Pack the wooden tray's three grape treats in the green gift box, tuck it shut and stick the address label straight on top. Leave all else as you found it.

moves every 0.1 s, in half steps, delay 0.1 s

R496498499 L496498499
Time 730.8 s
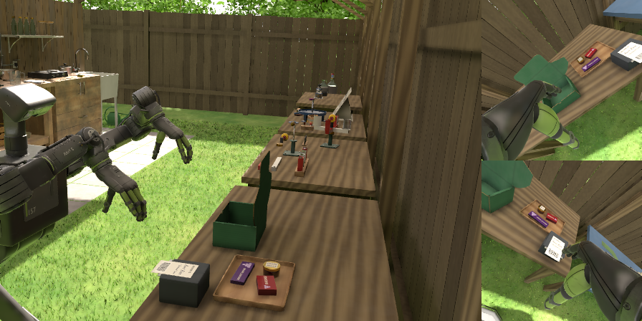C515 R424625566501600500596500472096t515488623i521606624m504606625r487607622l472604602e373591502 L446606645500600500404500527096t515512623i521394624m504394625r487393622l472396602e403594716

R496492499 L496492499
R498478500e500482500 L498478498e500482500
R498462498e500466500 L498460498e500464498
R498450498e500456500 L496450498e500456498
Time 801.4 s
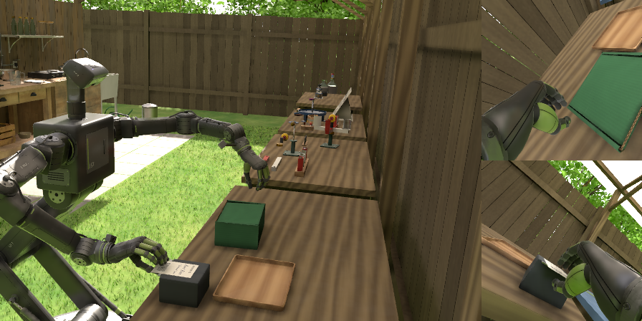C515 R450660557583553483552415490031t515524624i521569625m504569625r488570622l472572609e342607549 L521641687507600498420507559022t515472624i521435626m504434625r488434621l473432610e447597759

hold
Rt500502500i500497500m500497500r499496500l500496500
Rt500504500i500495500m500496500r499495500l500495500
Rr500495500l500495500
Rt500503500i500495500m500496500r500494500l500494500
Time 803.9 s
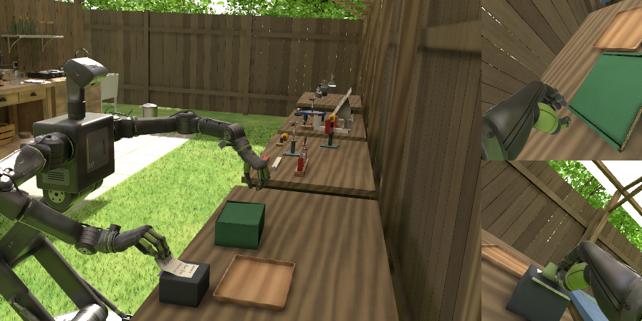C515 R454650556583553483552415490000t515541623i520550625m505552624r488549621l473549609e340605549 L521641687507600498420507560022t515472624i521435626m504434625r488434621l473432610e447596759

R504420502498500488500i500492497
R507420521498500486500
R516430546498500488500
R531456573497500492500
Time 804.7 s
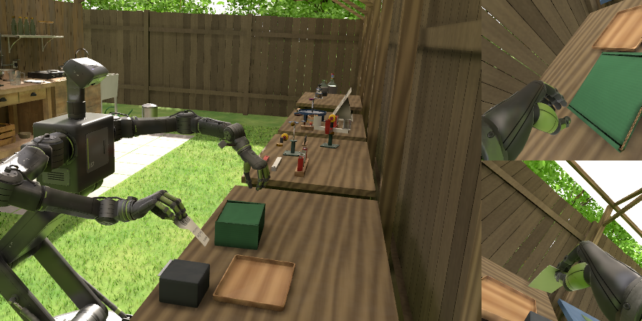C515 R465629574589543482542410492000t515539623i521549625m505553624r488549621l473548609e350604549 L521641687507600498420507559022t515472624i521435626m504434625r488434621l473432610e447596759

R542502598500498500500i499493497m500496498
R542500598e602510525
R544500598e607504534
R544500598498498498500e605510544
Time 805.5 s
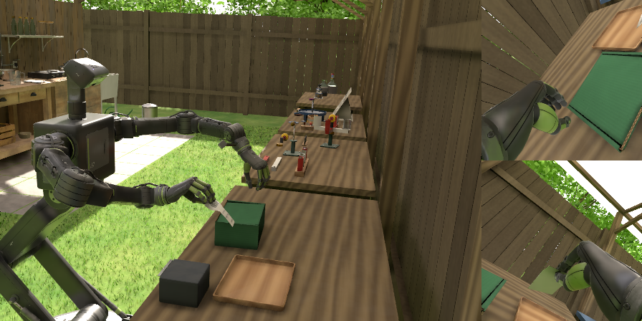C515 R484630616590542484541409493000t515538623i520548625m504552624r488549621l473548609e392608563 L521641688507600498420507559022t515472624i521435626m504434625r488434621l473432610e447596759

R544500596e575518574
R544502596500498498500e569518577
R542500594500498498500e562512581
R540502594e556512584
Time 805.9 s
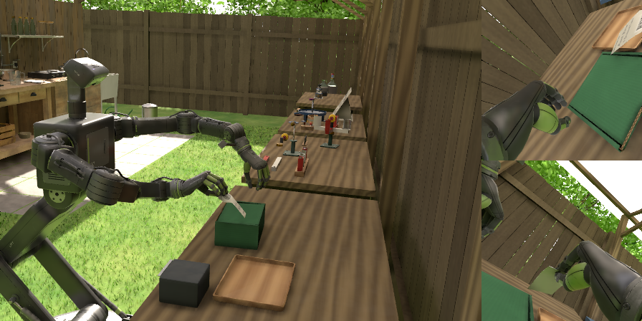C515 R494630637590541485541409494000t515538623i521548625m505552624r488549621l473548609e409612579 L521641688507600498420507559022t515472624i521435626m504434625r488434621l473432610e447596759

R541498592500498498500e548510583
R534500579e537514575
R526498562e526510562
R512500534
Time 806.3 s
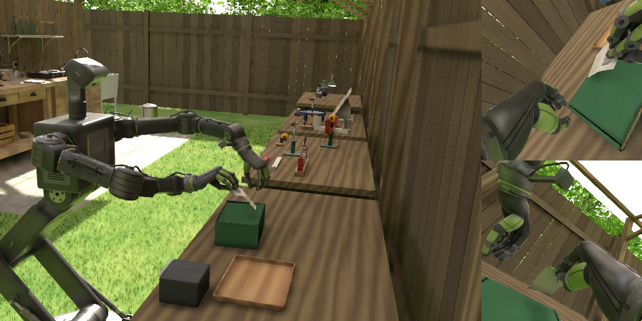C515 R503631657590541486540409494000t515538623i521548625m504552624r488549621l473548609e419615597 L521641688507600498420507559022t515472624i521435626m504434625r488434621l473432610e447596759

R503498510500498500500
hold
hold
hold
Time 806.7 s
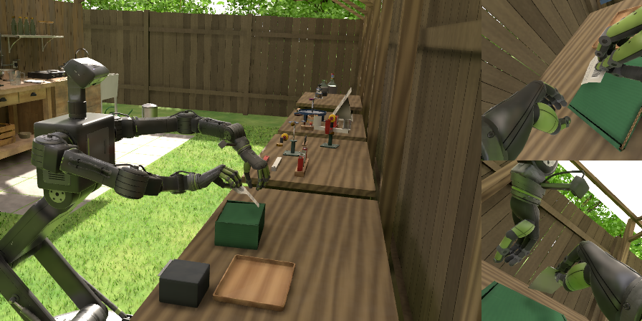C515 R505631661590541486540409494000t515538623i521548625m504552624r488549621l473548609e420615601 L521641688507600498420507559022t515472624i521435626m504434625r488434621l473432610e447596759

hold
hold
R495498495
hold
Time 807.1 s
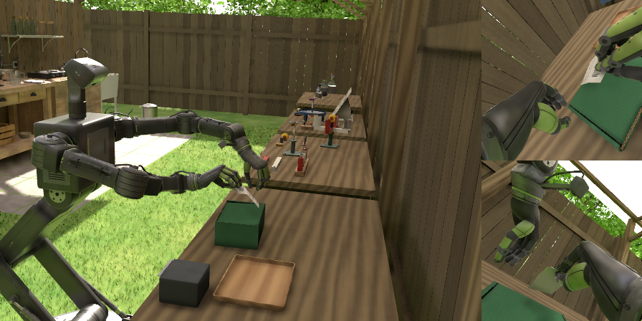C515 R505631661590541487540409494000t515538623i521548625m505552624r488549621l473548609e420615601 L521641688507600498420507559022t515472624i521435626m504434625r488434621l473432610e447596759

hold
hold
R499514496514504498500 L497502490500506500500
R499530494527508495500 L497506479500512500500
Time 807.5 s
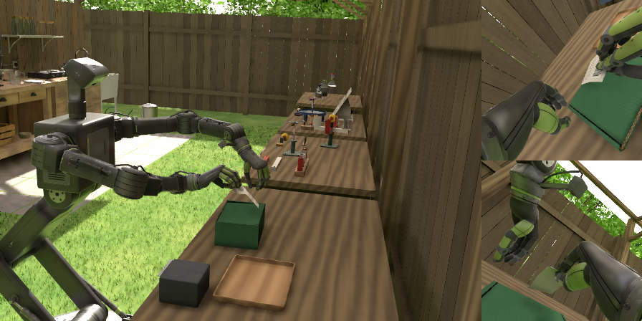C515 R505631661590541487540409494000t515538623i521548625m504552624r488549621l473548609e420615601 L521641688507600498420507559022t515472624i521435626m504434625r488434621l473432610e447596759

R499534496521508497500 L497508475500514500500
R496528498510504497500 L497506475500514498500
R490524499e499512508 L495506475500516498500
R486524500 L495506475500516500500
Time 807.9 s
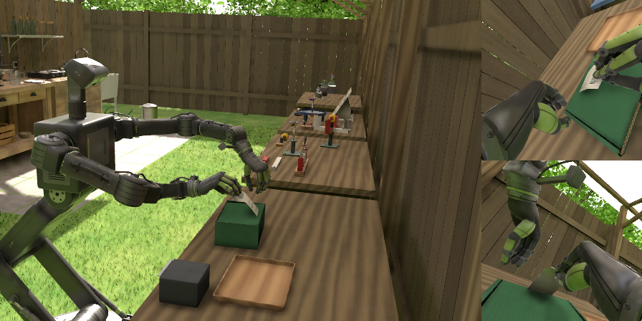C515 R505638660591541488538410480000t515538623i521548625m505552624r488549621l473548609e419623603 L521643683507600497426507567022t515472624i521435626m504434625r488434621l473432610e448598756

R484526502i499496498m500496497 L497508475500516500500
R482530502 L497508475500514500500
R482532502 L497508475500514500500
R484530500 L495506477500514498500
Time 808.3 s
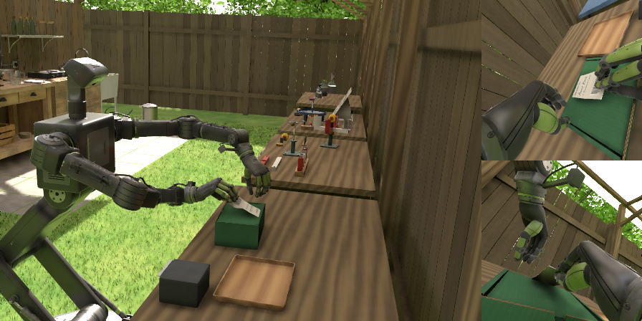C515 R502644661591540488538410480000t515538623i520548625m504551623r488549621l473548609e419626604 L521645678506600496434507575022t515472624i521435626m504434625r488434621l473432610e449600752

R490518499 L496502485500510498500
hold
hold
R498498500
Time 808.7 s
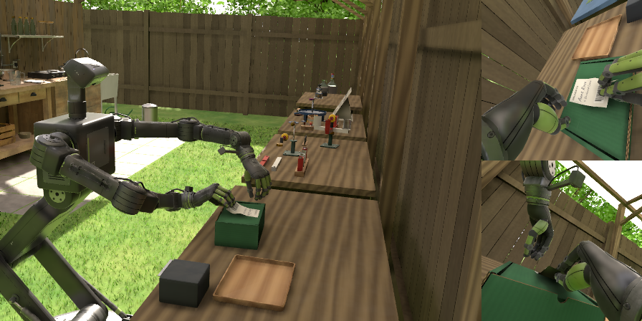C515 R500649661591540488537410480000t515538623i520548625m504551623r488549621l473548609e418629605 L521646675506600496440507580022t515472624i521435626m504434625r488434621l473432610e450602749

hold
hold
hold
L496496498
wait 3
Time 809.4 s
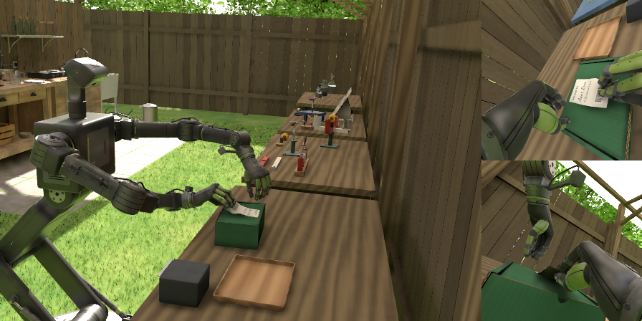C515 R500649661591540488538410480000t515538623i520548625m504551623r488549621l473548609e418629605 L521646675506600496440507580022t515472624i521435626m504434625r488434621l473432610e450602749

R494498501500502500500 L495500477500506500500
R489498505500504500500 L492506455502512500500
L490512440502516500500
L490514438502516498500
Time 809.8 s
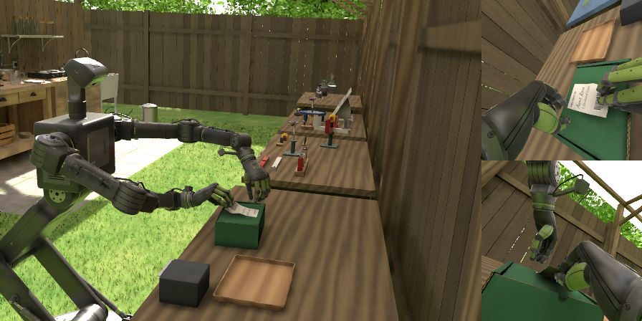C515 R499649662591540487537410479000t515538623i520548625m504551623r488549621l473548609e418629605 L520647669506600496444506583022t515472624i521435626m504434625r488434621l473432610e450603744

L492520455500512498500
L493524475500506500500e500508472
R498496500 L497526494500502500500
L498520500
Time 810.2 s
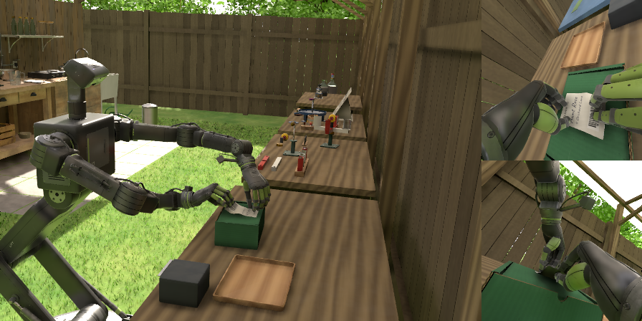C515 R499649661590540487537410479000t515538623i520548625m504551623r488549621l473548609e418629606 L519653661506600497451506587022t515472624i521435626m504434625r488434621l473432610e451605735

L496512501
L496508499
hold
hold
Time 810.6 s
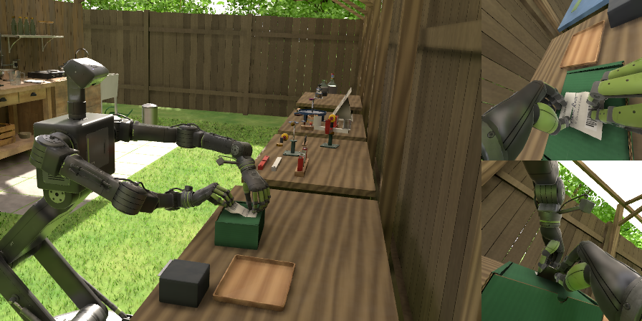C515 R499649661591540487537410479000t515538623i520548625m504551623r488549621l473548609e418629605 L519654661506600497451506587022t515471624i521435626m504434625r488434621l473432610e451606735

R498498498t502508498i500497499m500498499 L498496500
R500496498t501503500i500499500m500499500 L496484501500502500500
R502496496t500499500i500501501m500501500r500501500l500501500e504492502 L488478502500504500500
R502496496t500497500i500503501m500503500r500504500l500504500 L477480507500508500500
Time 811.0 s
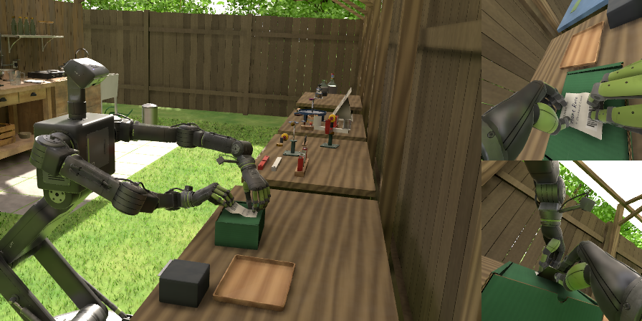C515 R499649661590540487537410479000t515538624i520549625m504552624r488549621l473548609e418629605 L519652661506600497452506588022t515472624i521435626m504434625r488434621l473432610e451605735

R501496496t500494500i500505501m500505500r500506500l499505500 L469490508500510500500
Rt500490500i500516501m500509501r500508500l499514501 L466498510500512500500
Rt500490500i500510499m500508501r500510500 L471508504500510500500
Rt500491500i501510499m500506501r500509501l500509500 L482514502500506500500
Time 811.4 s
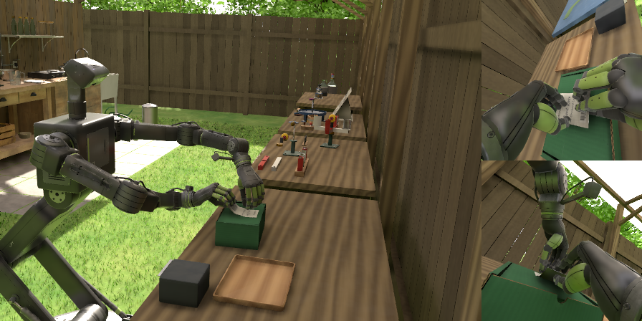C515 R500648661590540487537410479012t515530624i520556627m504559624r488556621l472557609e418628605 L513651662506600497459505591022t515472624i521435626m504434625r488434621l473432610e451605741

R498496500t500494500m500503501l501506499 L490516501500504500500
R498494500 L496514501
R496492501t501500500r500501500 L496510499
R494490501
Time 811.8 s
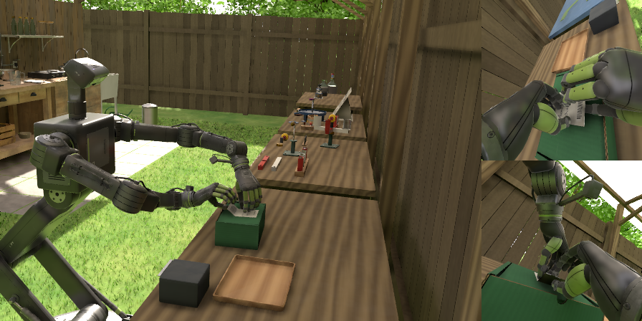C515 R500648661590540487537410479027t514521624i521563625m504563625r488563622l473566609e418628605 L512654662505600496461506592022t515472624i521435626m504434625r488434621l473432610e450607742

R494490501t502505500
R494490501t502507500
R494490501t502508499
R494488501t501509499
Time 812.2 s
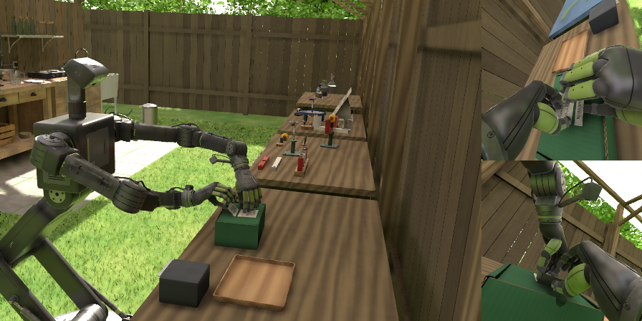C515 R500647661590540486537410479027t515521625i521563625m504563625r488563621l473566609e418628605 L512654662505600496461506592022t515472624i521435626m504434625r488434621l473432610e450607742

R494488501t501509499
R494488501t501510499
R494488501t501510498 Lt498499500
R494486501t501511498
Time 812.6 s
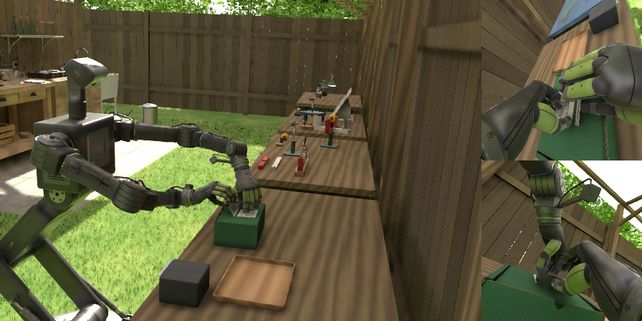C515 R500647661590541486537410479025t515523625i521563625m504563625r488563621l473566609e418627605 L511654662505600496461505592023t516472624i521435626m504434625r488434621l473432610e450607742

R494486501t501510498
R496492501t500503500
R498496500t499499501 Lt498499500
Rt499498501
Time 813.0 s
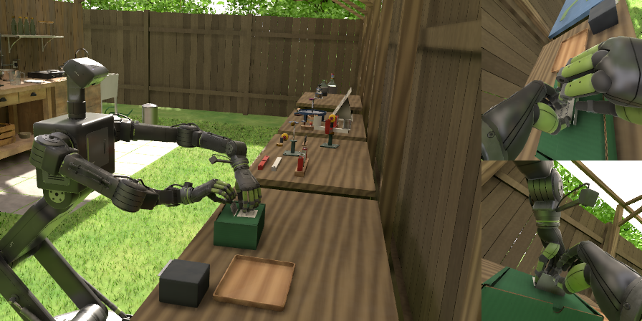C515 R499645661591540487537410479016t516532624i521563625m504563625r488563621l473566609e418627604 L511654662505600496461505592022t516472624i521435626m504434625r488434621l473432610e450607742

hold
Lt497499500
hold
hold
R500500500 Lt497499499
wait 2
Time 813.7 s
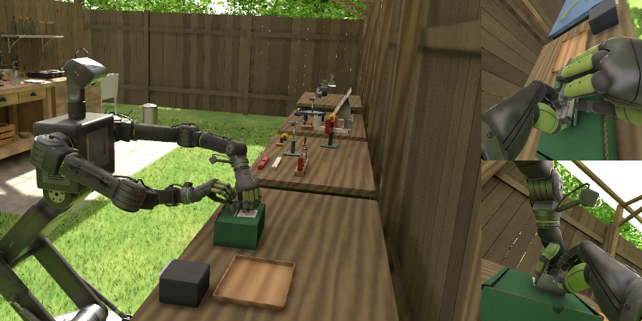C515 R499645661591540487537410479017t515531625i521563625m504563625r488563621l473566609e418627604 L511654662505600496461505592022t515472625i521435626m504434625r488434621l473432610e450607742

L500504502
hold
R498498498
hold
R496496499 Lt499500501
R496494499
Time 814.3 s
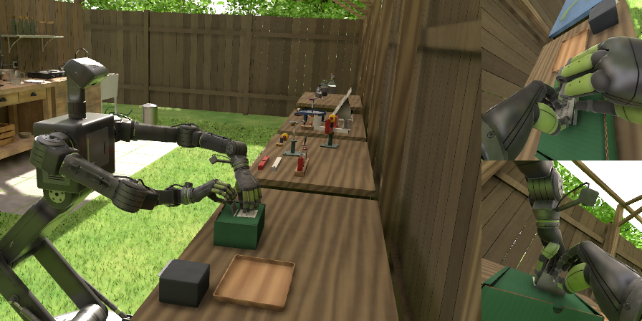C515 R499645661591540487537410479017t515531625i521563625m504563625r488563621l473566609e418627604 L511654662505600496461505592021t514471624i521435626m504434625r488434621l473432610e450607742

R496492499
Lt499501500
R498494500
R496494499
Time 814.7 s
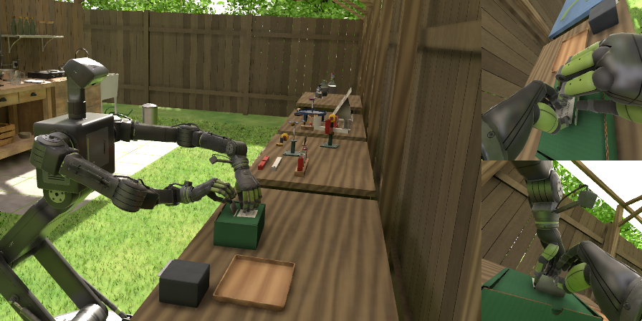C515 R499644661591540487537410479017t515531625i521563625m504563625r488563621l473566609e418626604 L511654663505600496461506592021t514471624i521435626m504434625r488434621l473432610e450607742

R496492499 Lt499501500
R496492499 Lt500502500
hold
R496494499 Lt500502501
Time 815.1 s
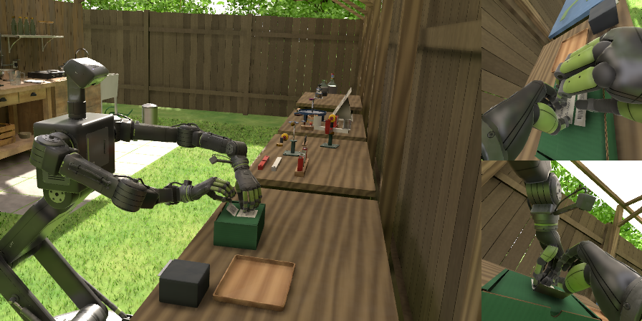C515 R498643661591540487537410479017t515531625i521563625m504563625r488563621l473566609e418626604 L511654662505600496461506592021t514471624i521435626m504434625r488434621l473432610e450607742

hold
hold
hold
hold
R473498492e498494488 L498498500
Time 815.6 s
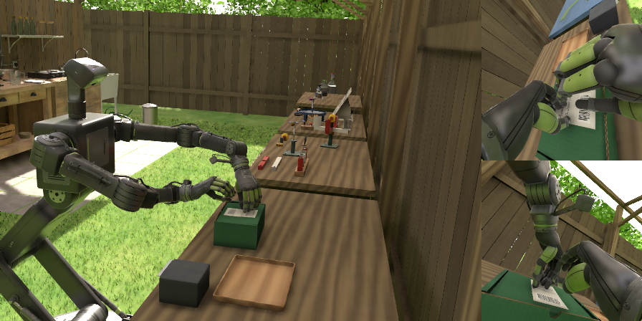C515 R498642661591540487537410479017t515531625i521563625m504563625r488563621l473566609e418626603 L512654662505600496461506592021t515471625i521435626m504434625r488434621l473432610e450607742

R446496481 L498490500500498500500
R435490455 L494484499500492500500t500503500
R436486431 L490480497500484498500t500501500
R447486412e458480416 L483484492500474500500t500499499
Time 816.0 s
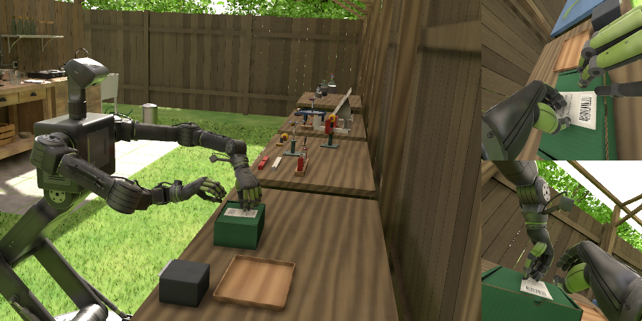C515 R488642655590541487537410479017t515531625i521563625m504563625r488563621l473566609e416625597 L511652663505600497457505590023t514473625i521435626m504434625r488434621l473432610e450606743

R458486402e451472413 L475492491498466500500
R464484401e443472414 L471496490498462500500
R466486407e440474422 L471502490498462500500e499474504
R470488423e445478438 L473506492498462500500
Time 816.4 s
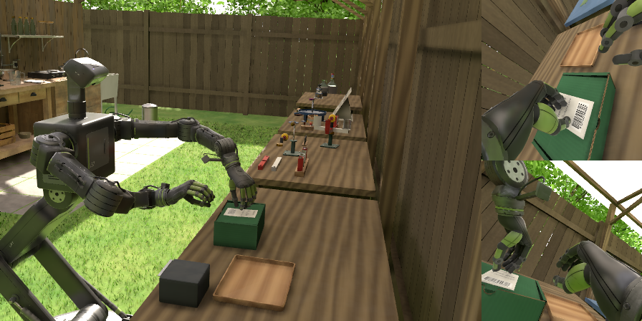C515 R479639634590540487537410479017t515531625i521563625m504563625r488563621l473566609e405620578 L506651660507600497436506577022t515472624i521435626m504434625r488434621l473432610e450601746

R475490442e455484456 L478510495498464502500
R486494468 L486514496498478502500
L494518499500492500500
L500514502
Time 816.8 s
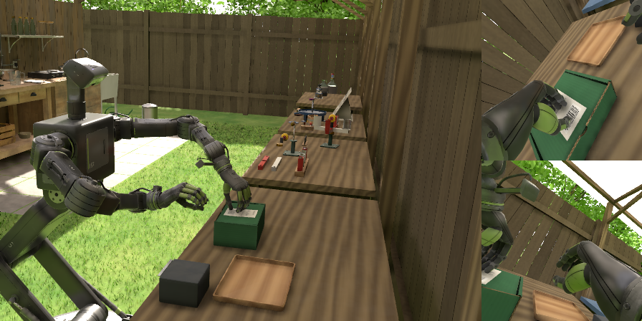C515 R475638623591540487537410479017t515531625i521563625m504563625r488563621l473566609e396617568 L503654659507600497422507563022t515472624i521435626m504434625r488434621l473432610e450598746

hold
R500498502 Lt500500501
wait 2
Lt500499500
R500498502
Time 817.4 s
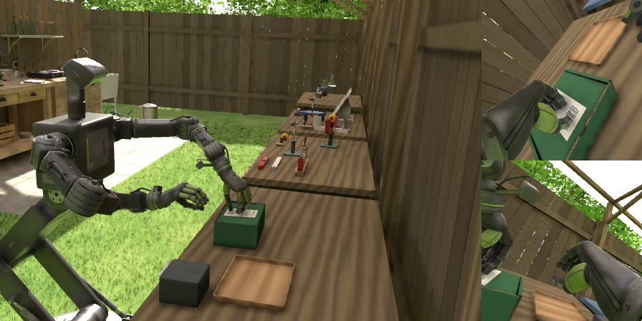C515 R475638624590540487537410479017t515531625i521563625m504563625r488563621l473566609e396617568 L503654659507600498422507562022t515472625i521435626m504434625r488434621l473432610e450599745

hold
R500498502
R500498502 L498506502
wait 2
R497492494t500488500i500511500m500512500r500511500l500511500 L500478502t500512500i500488500m500489500r500488500l500488500
R494484485t500476500i500523500m500523500r500523500l498522501 L499448508t500528499i500476500m500481501r500479501l499477499
R490480483t500466500i500533500m500530501r500532500l498529497 L494424529t500537499i500466499m500467500r500468501l499471495
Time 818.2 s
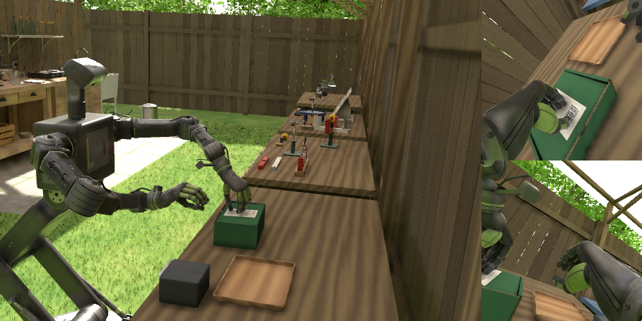C515 R475637623590541487537410479021t515529625i521565626m504565625r488565622l473568609e396616567 L503653659507600498422507562026t515473625i521433626m504432625r488432621l473430610e450598745

R488480482t500469499i500530499m500532500r500527501l499524494 L486426559t500531498i500472499m500471500r500475501l500478494
R490482485t500478498m500522500r500519500l501515494 L485444585t500517498m500479499r500483499l500486494e480472578
R492484487i500509499m500512499r500510499l501510495 L483466601i500493499r500489499l500493496e472482589
R495490491i500504499r500507499l501505498 L484476607l500496498e466492592
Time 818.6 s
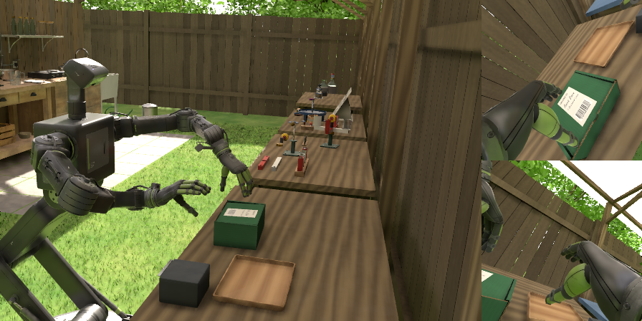C515 R474634619591540487537410479095t515492624i521602625m504602626r488600623l471600605e392614564 L501639670508600497422508562096t515511623i521397625m504397626r488400623l472399604e447592757

Rl500502499 L485478603e463496584
L487480585i500498499
R498498502 L488486563
L491492535
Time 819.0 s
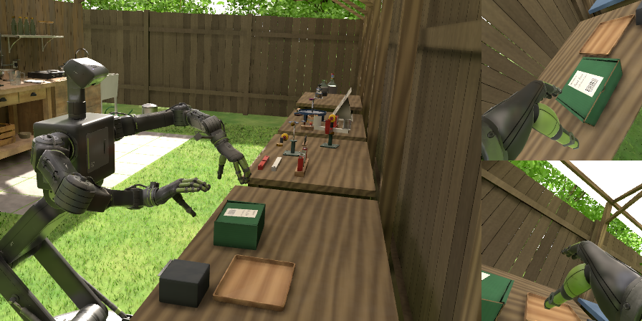C515 R473633618590540487537410479096t515488623i521604625m504606625r488607622l472605602e390613563 L498635691508600497422508562096t515512623i521397625m504394625r488393622l472396602e439590775

R498498500
hold
hold
hold
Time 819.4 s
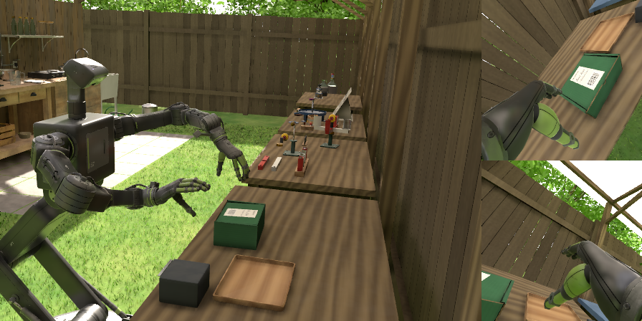C515 R473633618590540487537410479096t515488623i521604625m504606625r488607622l472605602e390613563 L497634696507600497422507562096t515512623i521398625m504394625r488393622l472396602e437591779

hold
hold
R496498499
hold
